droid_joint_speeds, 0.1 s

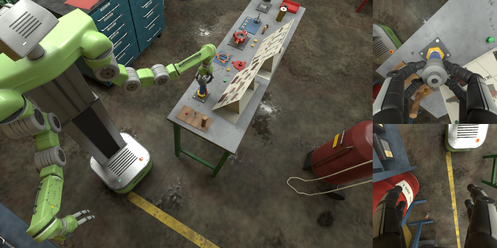R joints 27 -23 96 42 113 156 -4, 434 -377 215, 0 0 -100, 0 100 0, 126, tips 18 -74 147, 18 74 147, -18 74 147, -18 -74 147. L joints 64 30 35 44 55 -141 -129, 322 694 168, 0 -1 -100, 49 87 0, 31, tips 20 23 146, 18 -25 146, -18 -21 145, -18 21 146. Torso joints 750. Base. Camera 794 -93 1261, -28 37 -88, 76 65 3

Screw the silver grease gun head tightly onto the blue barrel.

[0.00, 0.00, 0.00, 0.01, 0.00, 0.00, 0.00, 0.00, 0.000, 0.000, 0.000, 0.000, 0.000, 0.000, 0.000, 0.000, 0.000, 0.000, 0.000, 0.000, 0.01, 0.00, 0.00, 0.01, 0.03, -0.01, -0.08, 0.87, 0.000, 0.000, 0.000, 0.000, 0.000, 0.000, 0.000, 0.000, 0.000, 0.000, 0.000, 0.000, 0.001, 0.000, 0.000, 0.00]
